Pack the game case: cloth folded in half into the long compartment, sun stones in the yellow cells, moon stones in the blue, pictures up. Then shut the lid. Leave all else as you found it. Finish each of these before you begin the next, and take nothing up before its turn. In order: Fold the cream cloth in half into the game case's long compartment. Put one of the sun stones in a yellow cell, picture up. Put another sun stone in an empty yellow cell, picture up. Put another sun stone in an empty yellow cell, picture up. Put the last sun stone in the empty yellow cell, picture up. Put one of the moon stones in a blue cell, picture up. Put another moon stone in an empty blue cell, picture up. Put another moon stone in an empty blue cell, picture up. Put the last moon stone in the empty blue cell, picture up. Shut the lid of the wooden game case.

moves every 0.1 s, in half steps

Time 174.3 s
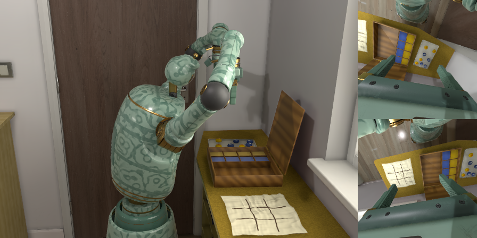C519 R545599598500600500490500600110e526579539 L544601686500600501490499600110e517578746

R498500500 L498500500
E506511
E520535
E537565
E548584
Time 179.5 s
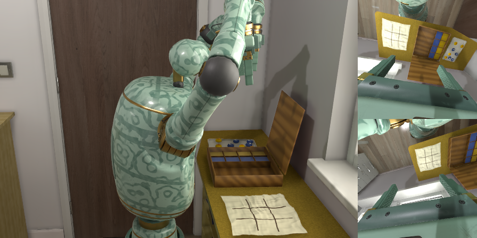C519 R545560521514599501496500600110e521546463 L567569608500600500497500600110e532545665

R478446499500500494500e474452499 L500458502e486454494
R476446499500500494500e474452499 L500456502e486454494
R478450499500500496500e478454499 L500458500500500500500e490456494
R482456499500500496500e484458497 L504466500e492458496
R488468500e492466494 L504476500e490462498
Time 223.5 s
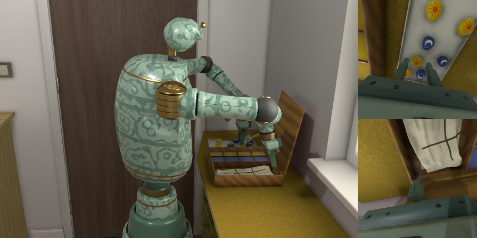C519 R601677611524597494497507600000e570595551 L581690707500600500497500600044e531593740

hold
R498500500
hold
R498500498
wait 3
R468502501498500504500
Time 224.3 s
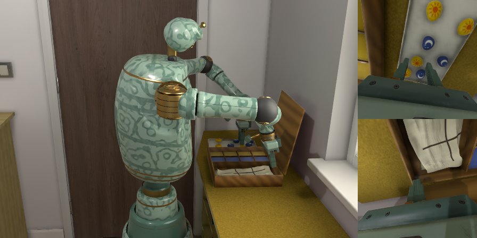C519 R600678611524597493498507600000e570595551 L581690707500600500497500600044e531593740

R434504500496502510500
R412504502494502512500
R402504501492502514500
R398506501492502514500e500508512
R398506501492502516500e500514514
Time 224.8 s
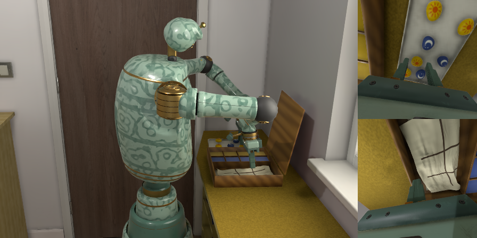C519 R578679611514598488498513599000e570595553 L581690707500600500497500600044e532593740

R398506501492502516500e499512520
R400508499492502516500e497516524
R410520498492500514500e495526522
R424532496494500512500
R448542495
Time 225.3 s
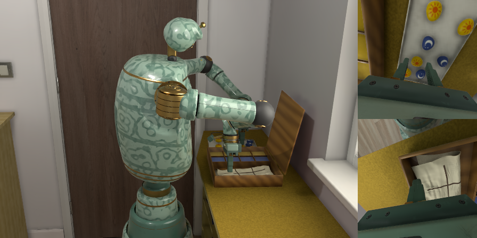C519 R553685610501598480497520598000e569601558 L581690707501600500497500600044e532593740

R470542493
R486528496
R496510500500500500500
hold
R500498500
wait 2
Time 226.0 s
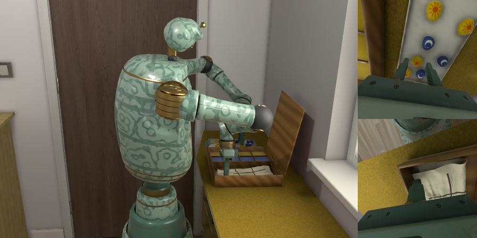C519 R551690610501598480497520598000e568605559 L581690707501600500497500600044e532593740

R498510496
R498522492
R498528490
R498526492498500500500
R498516496
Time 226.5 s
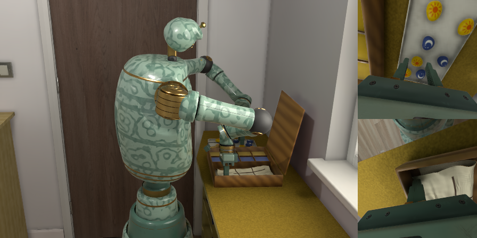C519 R550696608501598479497521598000e567608559 L581690707500600500497500600044e532593740

hold
hold
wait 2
R500502500
R492502500
R480502501
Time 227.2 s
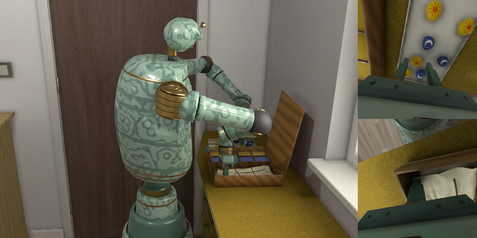C519 R549697608501598479497521598000e567609559 L581690707500600500497500600044e532593740

R472502503
R470502503
R476502501
R486502500
hold
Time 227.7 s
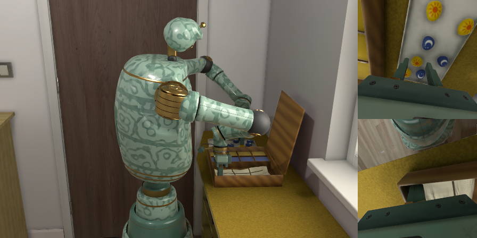C519 R544697609501598479497521598000e567610561 L581690707501600500497500600044e532593740

hold
hold
R502478500
R504452502
R506438502502500500500
R510436502506500500500
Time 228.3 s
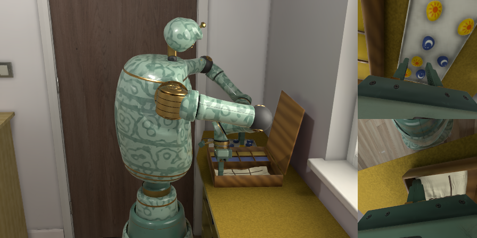C519 R545689609501598480497520598000e568605560 L581690707501600500497500600044e532593740

R518438500512502500500
R524444499518502502500
R518466498514500500500
R506488498506500500500
hold
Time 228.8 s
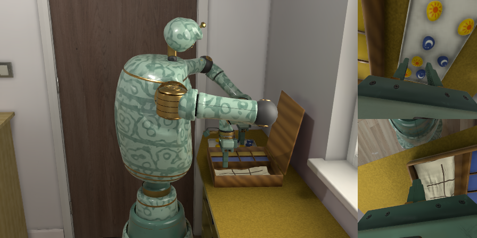C519 R548678609500600490498510599000e570598551 L581690707501600500497500600044e531593740

hold
R507494464502500500500e497498458
R516488428504500500510
R523482405506500500508
R523480397504500498511
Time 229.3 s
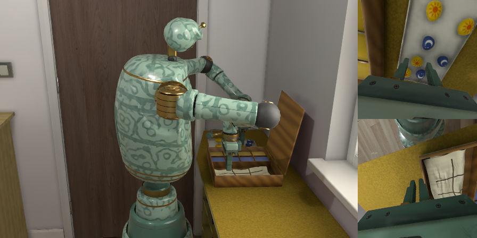C519 R551676599500600493498507600010e568595536 L581690707500600500497500600044e531593740

R525478393504500498500
R525480393504500500518
R525480391504500500500
R525480393504500500511
R521480403504500500500
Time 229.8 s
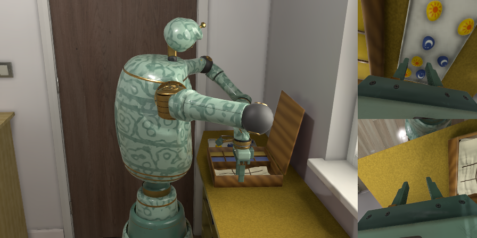C519 R557670568500600499498501600046e552586504 L581690707501600500497500600044e531593740

R518484418
R511490450
hold
hold
hold
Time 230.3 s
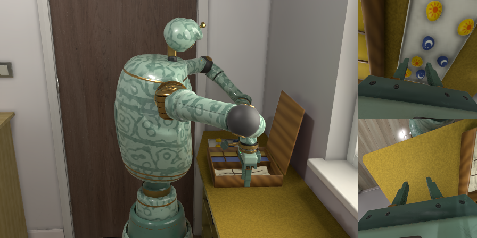C519 R560668558500600500498500600046e542584494 L581690707500600500497500600044e531593740

R519504531500500496494
R538508563500500492486
R550510585500500490500
R554512591502500490493
R556512592502500488500
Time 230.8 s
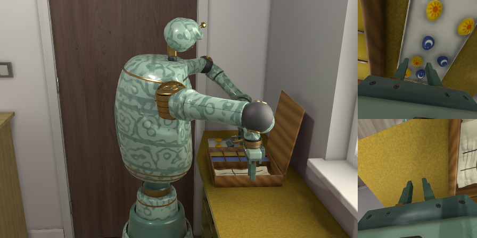C519 R570670573506600500498500600025e556586508 L581690707500600500497500600044e532593740

R556510592502500488492
R555510594502500488500
R557512594500500488493
R557512594500498488500
R558512592502498488490
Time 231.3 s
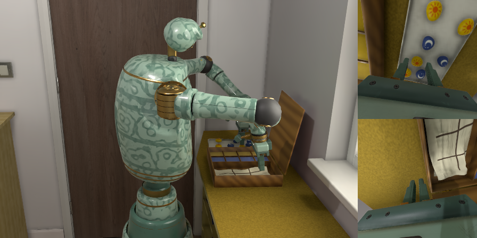C519 R585673598516599499497501600010e567590533 L581690707501600500497500600044e532593740

R558514590502500488500
R556518586502500488500
R546534569502500490500
R539548547
R529560527500500496500
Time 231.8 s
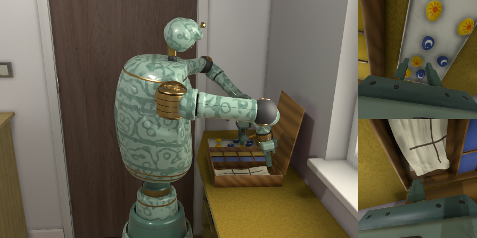C519 R599681617523597501497500600000e570598553 L581690707501600500497500600044e532593740

R524562515
R516552506
R512538500
R508530498
R506526498
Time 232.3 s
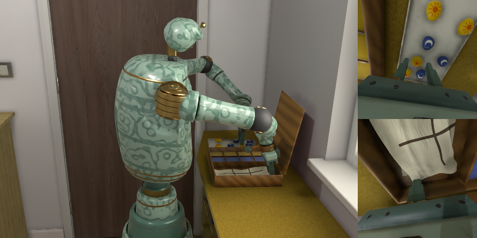C519 R603693620524597500497500600000e568608559 L581690707501600500497500600044e531593740

R504518498
R502506500
hold
hold
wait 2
R500500498
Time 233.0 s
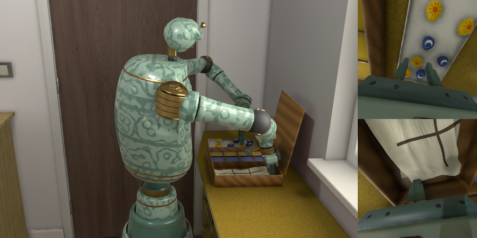C519 R604696620525597501497500600000e567609560 L581690707500600500497500600044e531593740

R498502490
R496502482
R497502478
R497504478
R496502486
